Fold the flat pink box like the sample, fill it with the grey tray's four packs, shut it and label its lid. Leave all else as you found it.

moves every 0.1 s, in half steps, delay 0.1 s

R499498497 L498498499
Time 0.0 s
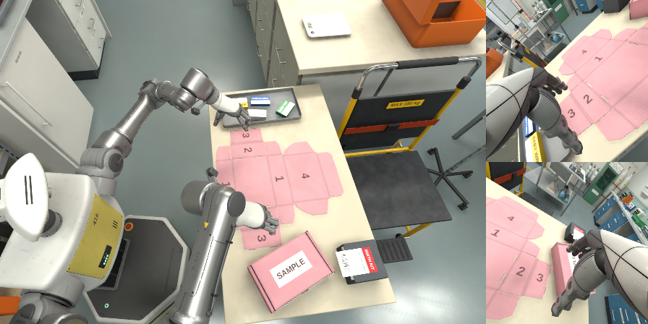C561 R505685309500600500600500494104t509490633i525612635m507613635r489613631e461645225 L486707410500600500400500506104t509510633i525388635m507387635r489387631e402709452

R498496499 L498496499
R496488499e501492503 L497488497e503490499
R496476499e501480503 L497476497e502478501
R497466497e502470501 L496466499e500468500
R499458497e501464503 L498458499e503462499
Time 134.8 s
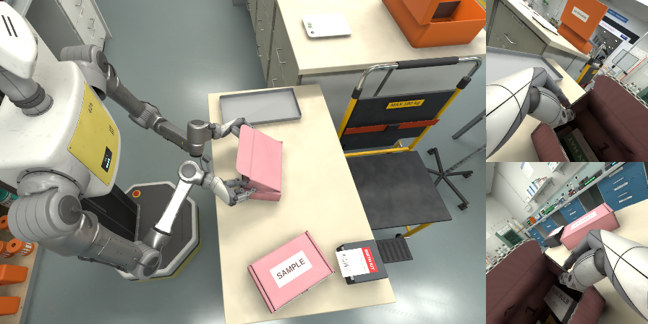C561 R508717348589533531533499406000t517539634i518555635m507548567r489546560e415732288 L511718403584533457455500411000t517458634i518443636m507451568r489453560e387731441

Rt507518494i503486494 L498498499500500500500t507483494
Rt507518494 Lt507483494
Rt507518494 Lt507483494
Rt507518494i501485494 Lt507482494i503515494
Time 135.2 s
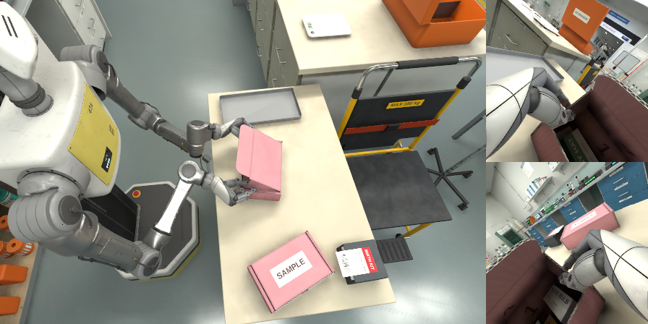C561 R508717348589533531534499406000t517539634i520556635m507548567r489546560e415732288 L511718403585533459456500410000t517459634i518444635m507451568r489453560e386732440

Rt507518494i501485494 Lt506485495i502513495
Rt507518494i502486494 L502500494t503494498i501505498
Rt507518494 L502502490501508503500t500500499i499500500
Rt507518494 Lt500501500i500499500
Rt507518494 Li500499500
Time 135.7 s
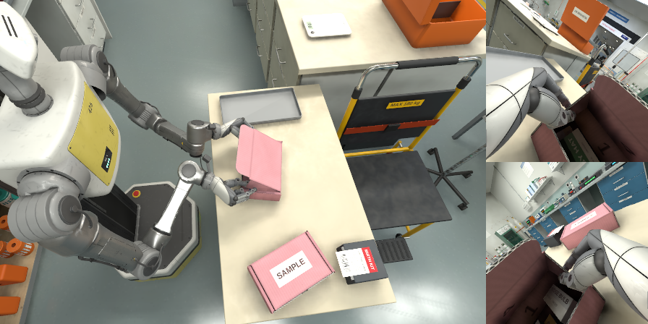C561 R508717348589533531534499406000t517540634i518556635m507548567r489546560e415732288 L511718403584534458455500411000t517461634i518443635m507451568r489453560e387731441

Rt507518494
Rt507517494 Lt500501500i500498500
Rt507517494 Lt499506500i499492500m500500502r500501502
Rt507517494 Lt498510500i498487499m500502504r500502506
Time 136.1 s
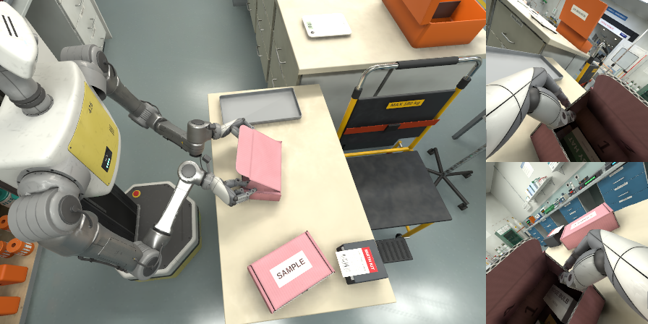C561 R508717348589533531534499406000t517540634i518556635m507548567r489546560e415732288 L511718402583534456454500411000t516462634i518440635m507451568r489453560e387731442

Rt507517494 Lt498511500i498485499m500502508r500503507
Rt507517494 Lt498511500i499487500m500501505r500502507
Rt507517494 Lt498510500i500490501r500501505
Rt507517494 Lt498511500i500491501m500500502
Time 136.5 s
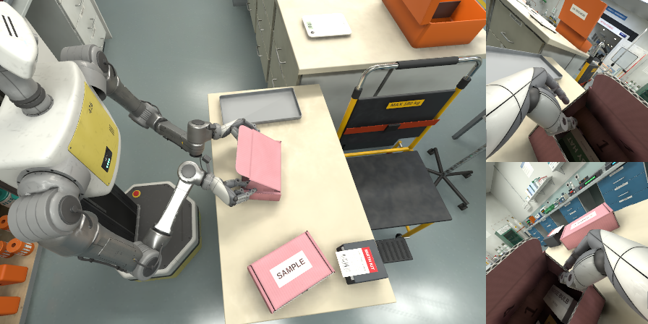C561 R508717348589533532534499406000t517541634i518556635m507548567r489546560e414732287 L511718402583534456453500412022t514476634i516422635m507453575r489456569e387731442

Rt507517494 Lt498511499i500490500m500500505r500500502
Rt507517494 Lt499507500r500500502
Rt507517494
Rt507517494
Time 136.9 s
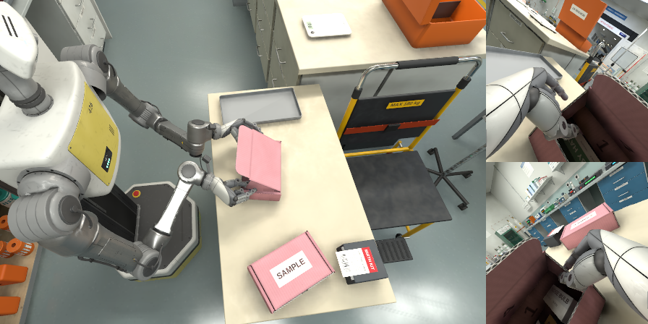C561 R508717348589533532534499406000t517541634i518556635m507548567r489546560e414732287 L511718402583534456453500412037t513486634i516413635m507453580r489456571e387731442

Rt507517494 Lt500499500
Rt507517494
Rt507517494
Rt507517494
Rt507517494 Lr500501500
Rt507517494
Rt507517494 L496498500
Rt507517494 L491496501
Rt507517494 L470488506
Rt507517494 L448478512500502500500r500499500e462496522
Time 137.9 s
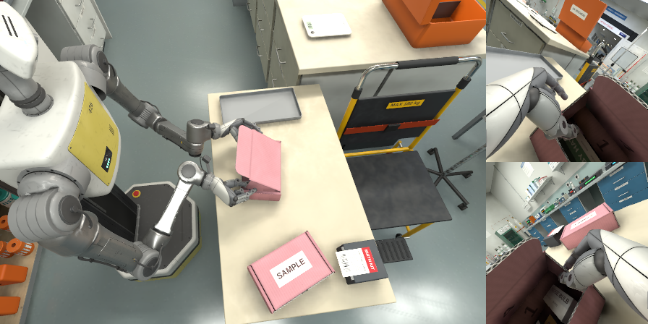C561 R508717348589533532534499406000t517541634i518556635m507548567r489546560e414732287 L510718402583534456453500412037t513486634i516412635m507453580r489457572e386731442

Rt507517494 L449462532506516507500e475476576
Rt507517494 L466448551511534515500e503442638
Rt507517494 L484434554518548520500e538400681
Rt507517494 L495426547523556524500e561358694
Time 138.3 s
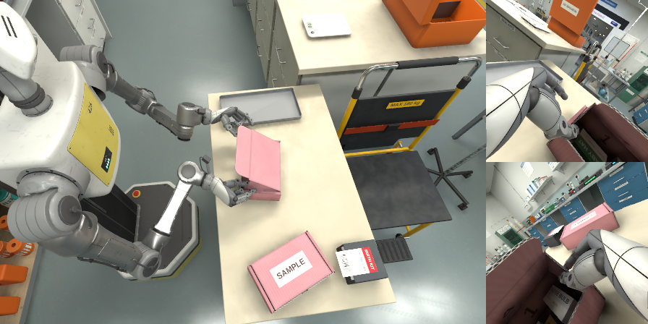C561 R508717348589533532534499406000t517541634i518556635m507548567r489546560e414732287 L500708411568545443435501424037t513486634i516412635m507453580r489456572e384720468

Rt507517494 L506416519529558524500e591332671
Rt507517494 L513410488536556524500e618322628
Rt507517494 L521414463539552521500e635326579
Rt507517494 L524418447542550520500e639340540
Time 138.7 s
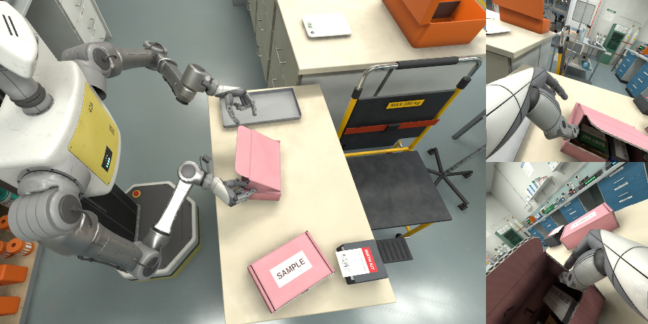C561 R508717348589534532534499406000t517541634i518556635m507548567r489546560e414732287 L501694411538566435412502452037t513486634i516412635m507453580r489456572e400694492

Rt507517494 L525432428542546518500e644372499
Rt507517494 L527448407544542514500e653402458
Rt507517494 L528472387546538509500e656432422
Rt506514495i502487495 L527494371547534507500
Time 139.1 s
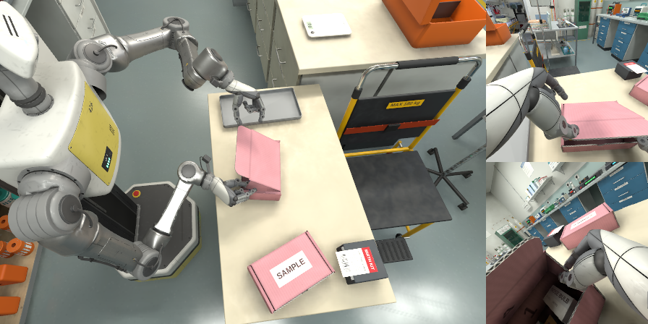C561 R508717348589534532534499406000t517541634i518556635m507548567r489546560e414732287 L506683395510587451401502483037t513486634i516412635m507453580r489456572e430667493

Rt503506498i501494498 L525506362545530504500
Rt500499500i500501500 L522510363544528502500
L506516389532522501500
Ri500501500 L489522421517512500500e546492423
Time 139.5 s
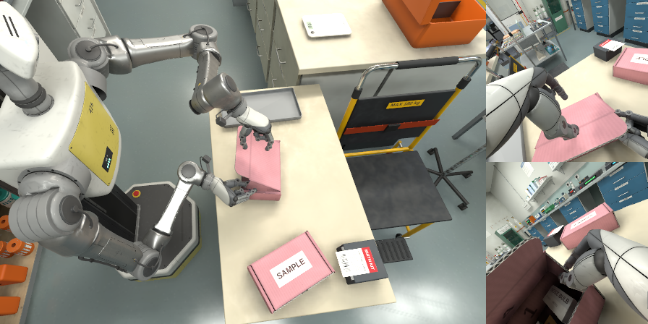C561 R508717348589534532534499406000t517539634i518557636m507548567r489546560e414732287 L510685368499598481400500506037t513486634i516412635m507453580r489456572e460658467

Rt500500499i500501500 L479524454
Rt500499500i500503500 L479520471501500498500
R491498501t499494500i499508500m500500502r500499502 L487514484
R482498502t498490500i498514499m500499505r500499506 L494504493
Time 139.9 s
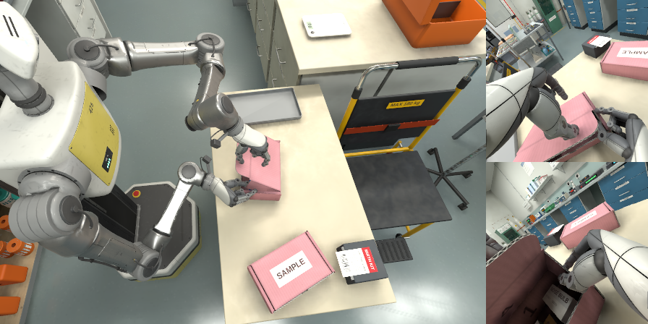C561 R508718348588534532535499406000t517538634i518560635m507548568r489546560e414732287 L507690359499599486400500509036t513485634i516412635m507453580r489456572e466658455

R472496500501492503500t498488500i498514499r500499506
R464496499501480503500t498490500i499511500m500499507r500499506
R476496495499466502500m500500505r500499505e493488422 Lt500502499
R497498490499452504500t500498501m500501504r500499504e513474394
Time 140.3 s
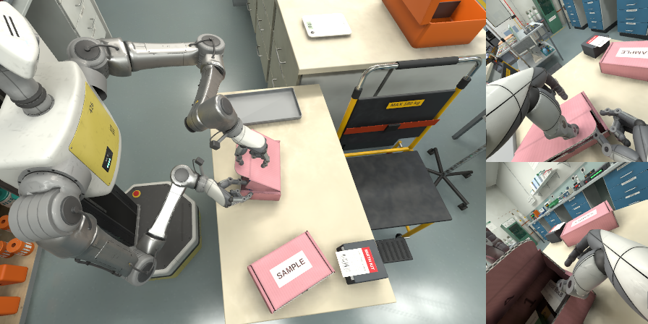C561 R502717348582535544547500412020t514525634i516576635m507547576r489544569e410731279 L506690359499599486400500509036t513485634i516412635m507453580r489456572e467659454

R513500488498442506500t500501500m500500502e526454369
R516500487499434508500m500500502e538434356 Lt500502500
R518498487499430508500t500501500m500500502r500500501e550412352
R518498487500432506500m499500502e558398364 Lt500501501
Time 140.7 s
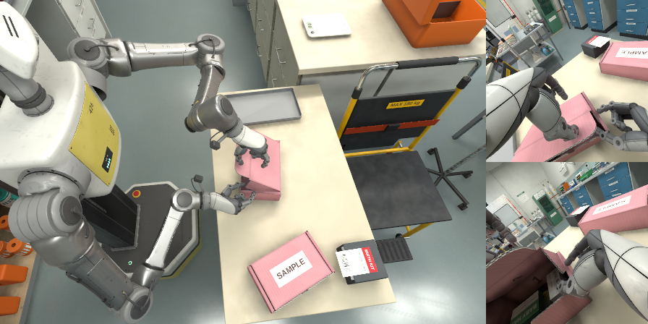C561 R504718347552540575581503442020t514525634i516577635m507547578r489544571e417719250 L507690359498599486400500509037t513486633i516412635m507453580r489456572e467659454

R512496490500454504500m499500502e542422411
R504496495499480502500
Rm500500501
hold
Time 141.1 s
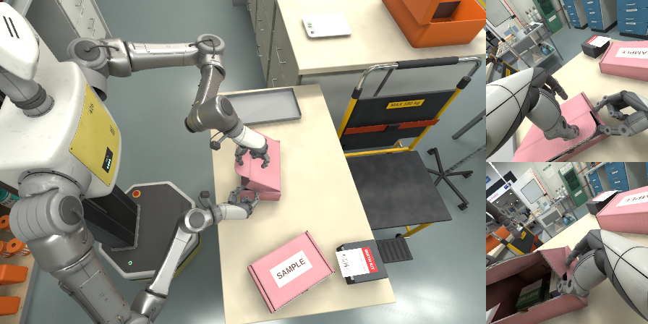C561 R505718346535541584592504460020t514525634i516577635m506547580r489544571e423709239 L507690358498599486400500509037t513486634i516412635m507453580r489456572e467659454

hold
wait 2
R497496503 L499498504
hold
hold
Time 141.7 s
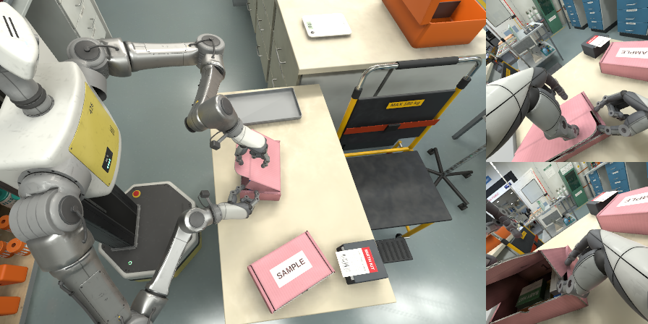C561 R504718347535541584591504460020t514525634i516577635m507547580r489544571e423709239 L507690359498599486400500509037t513486634i516412635m507453580r489456572e467658455

hold
R509502504500496500500 L496500499
R518506505500494500500 L496500499500498500500
R518508505500494500500 L494500498500496500500t500500499
R512510502 L494500498500496500500
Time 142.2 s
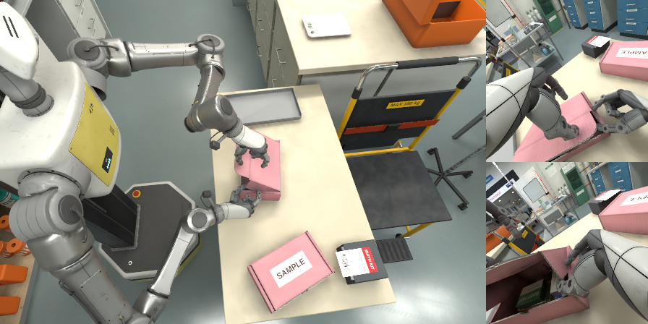C561 R506718347533541585592504462020t514525634i516577635m507547580r489544571e424708239 L507690359498599486400500508037t513486634i516412635m507453580r489456572e467659454

R506514502 L492502499501496498500
R501520503 L491506501500496496500
R499520504i498504501 L485518501499498491500
R499518504499500504500i497505502 L478532502499500485500
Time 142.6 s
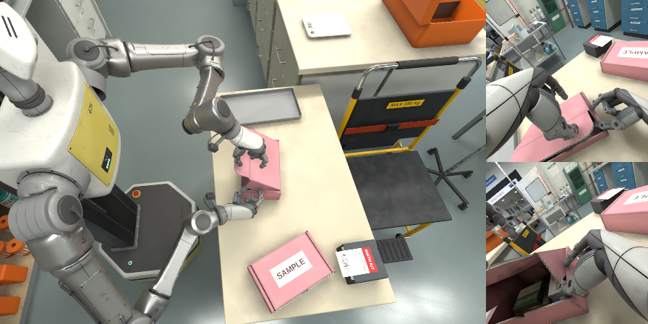C561 R508720347532540586593503463018t514525634i519573634m507547580r489544571e424709239 L505691358501599486400502505036t513485633i516412635m507453580r489456572e466661453

Ri497506502 L478540502499500474500
L484544503498500467500
Ri495507501 L495548502499500470500t500501501e478548507
Rt500503499i494508500 L508546501498500476500t500500501e481538504
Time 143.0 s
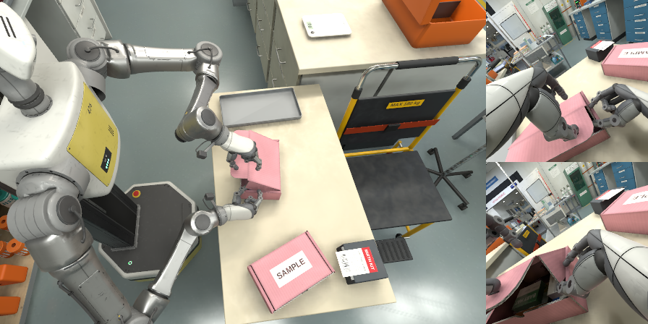C561 R508720347533540586593502463020t514523635i519573635m507547580r489544571e423709240 L502697358517597485402518505037t513486633i516412635m507453580r489456572e463668455

L519540501499500485500e486528503
R501514503500498506500i493509501 L523532500e491518501
R502514501499488508500t501504499i494510501 L523524502t500499500e496508500
R505516498498476510500i493510501 L521516501499500502500
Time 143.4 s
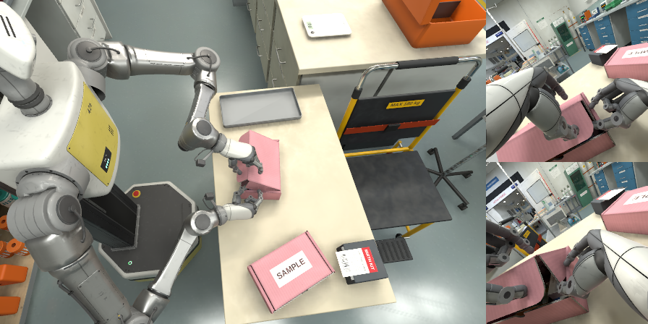C561 R508720347532539586593502464020t514524634i518573635m507547580r489544571e423709240 L505705358528595485404529505037t513486634i516412635m507453580r489456572e461673455

R506516496500470511500i493510501 L521514501
R507516494500468511500t501504500 L521514501499500504500t500497500
R507516494498470510500i498502500 L516518502
R504518495498474510500t501508499i500495499m500500497r500500497 L508524501499500502500t501495500
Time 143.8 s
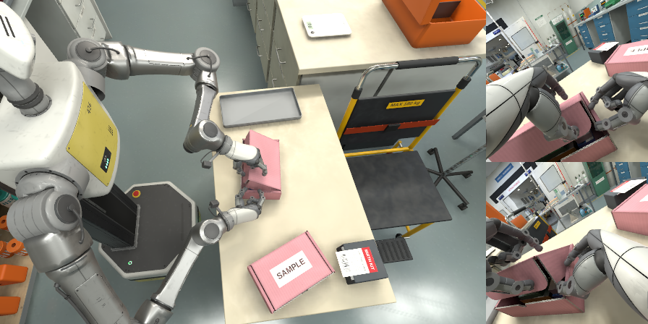C561 R508719346514540591598504483020t514525634i517575635m507547580r489544571e429700232 L509707358525596485404526505039t512488634i516412635m507453580r489456572e461674455

R501518496498484510500t500507499i500493499 L499534502
Rt500504499i499495499m500500496r500500497 L492538503t501494500e490518503
Rt500503500i499498500m500500497r500500497 L492526503501500498500t500497500i500502500e493512502
Rt500502500i499499500m500500497r500500497 Lt500494500i501509500m500500499r500500498
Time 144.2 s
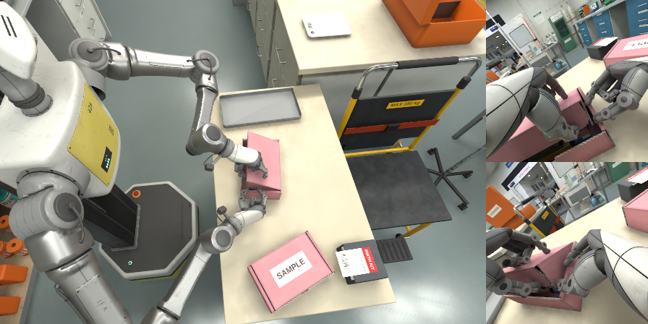C561 R508720346501539592600508495016t515528634i518573635m507547577r489544569e434692229 L509713358524596485403525505039t512487634i516411635m507453580r489456572e459676455

Rt500501500i499500500r500501498 L501512503t500495500i501511500m500501497r500500497
Rt500499500i498501500r500501500 Lt500495500m500500497r500500497
R499512497m500500501r500500501 L499512502t500496500i500507500
R499500497m500500502r500499502 L497512501500498504500t500499500i500502500m500500501r500500501
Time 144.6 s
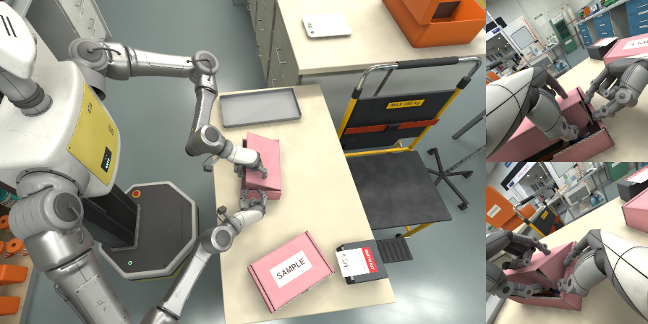C561 R508720346501539592600508495016t515528634i518573635m507547574r489544566e434692229 L509713358526595485404527505038t513487634i516411635m507453577r489456569e459677455

R498486493t500498500i498502501m500500503r500499502 L494512500501498509500t500500499i500499500m500500502r500500502
R505466470495498496500r500500502e511452472 L493510502500498511500t500500499m500500502
R517450444493498489500t500502500m500500504r500500504e505432459 L491506501500498511500t500498500i500499500
R547450428485494477500t500501500i500496500e506430462 L491502501501496513500t500498500i500501500
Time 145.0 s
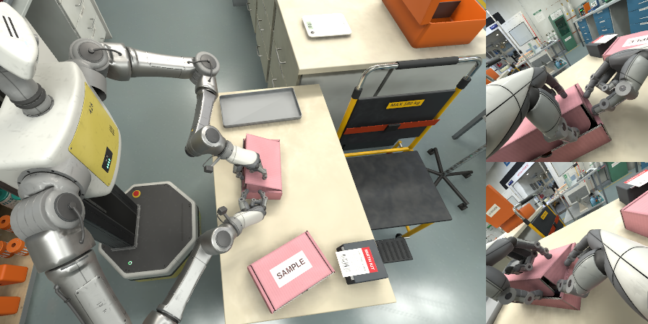C561 R510715341501542591600506496018t515527634i517576636m507547577r489544569e435683223 L508715358522596485403523503045t512491633i516407635m507453579r489456570e459677454

R575458420477492465500t500500501i500494500e509444476 L491500501502498518500t500500501i500500501
R590464416473490458500t500499500i500494500 L493502502500500522500t499506501i500497501m500500501
R591468419472490455500i500494500 L493502502501500526500t499508500i501496501
R591476417471490457500t501508498i501494498r500500499 L495500502501500530500t499506500i500497501r500500501
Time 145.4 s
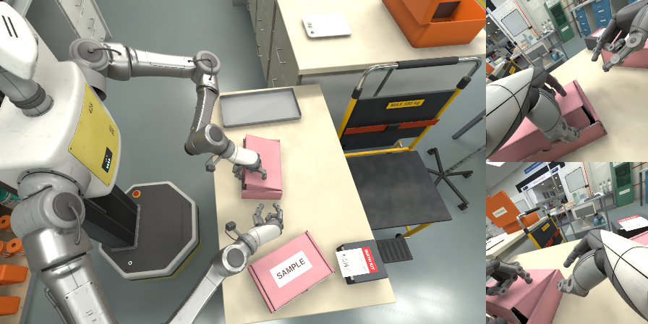C561 R524708326507553584599485501015t515527635i517571636m507547580r489544572e436675220 L506715358513598486401513502048t512491634i516402635m507453579r489456571e461675453

R591484417473492458500t500502500i500498500r499500500 L495502502501500532500
R591494417474492456500t501504500r499500500 L497504501501500532500
R590502416472492455500t500502501i499501501r500500501 L499504502500500534500i500501500e517474489
R590504414472492455500t501504501r501500500 L499504502501500530500i500503500
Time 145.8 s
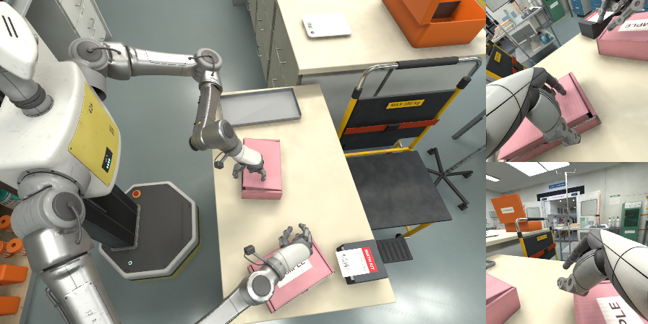C561 R544705307521565573588456515010t515531634i517567636m507547580r489544571e438677222 L505715358491599486400491502056t511497634i516397636m507453580r489456571e463672452

R592502415472492455500t500505499i500494498r501500499 L499506502501500526500
R591502417471492457500t500501500i500499500r500500499 L499508502500500522500i500505500
R589504418471492457500i500501500 L499508502500500517500i500506500
R586506419473492458500r500500501 L495508502
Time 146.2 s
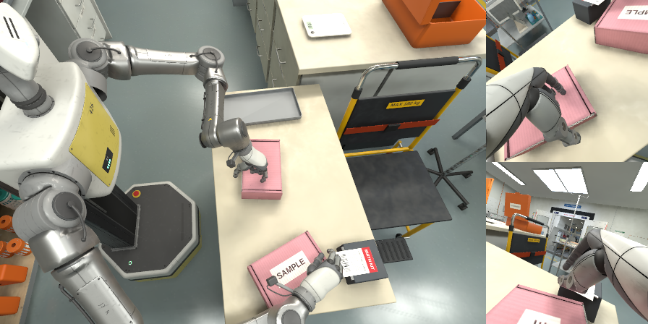C561 R565706288538569561568434532003t516536634i517564635m507547580r490544571e446684231 L505715358473595487404473502056t511497634i516397635m507453580r489456571e465668450

R579508427476494463500 L495506502i500506501
R547502456483496477500 L495488502i501507501
R514498486 L497470507498502506500t500499500i500508501
L509462533489516507500t501495500i500506500
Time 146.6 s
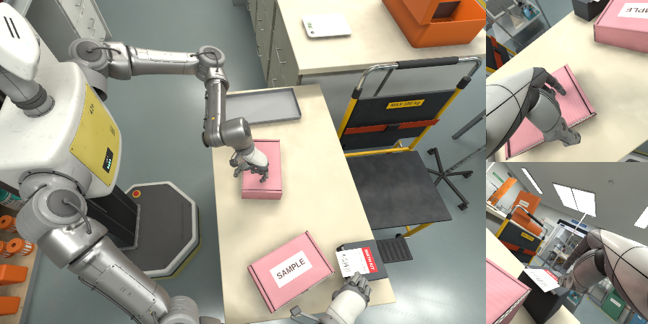C561 R581708273552567553548425547006t516534634i517566635m507547580r489544572e461683245 L505715358470594487405470502054t511497634i516401635m507453580r489456571e466667450

L525468565479534509500t501492500i500506500
L539484594472548513500t502490500i500505500
L549496606467554513500t501496500i500505500
L552502612463556512500t501496500i500505500
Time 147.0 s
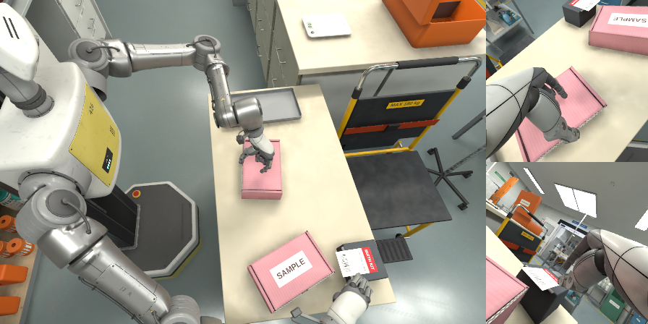C561 R581708273553567552548426547006t516534634i517566635m507547580r489544572e461683245 L509709369460590483410465527043t512490634i516409635m507453580r489456571e461663462

L551500609463556512500t501497500
L549500608463558514500
L545500601465554512500t500501500i500501500
L526500561478534507500t500497500i500506500m500500499r500500499
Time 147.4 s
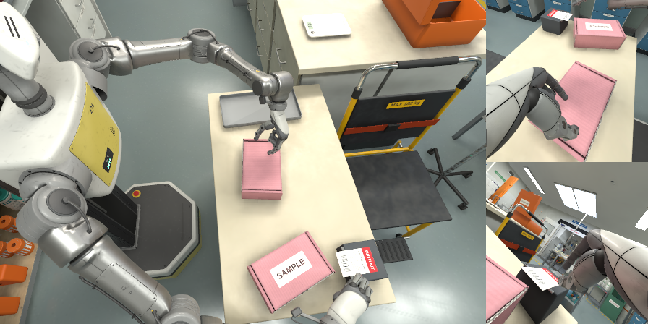C561 R581708273553567552548426547006t516534634i517566635m507547580r489544572e461683245 L520709392443580480434470569036t513486634i516414635m507453580r489456571e458662468

L505498521493514502500t500502500i499500500m499500500r500501500
Lt500498500i500499500
hold
Lm500500501
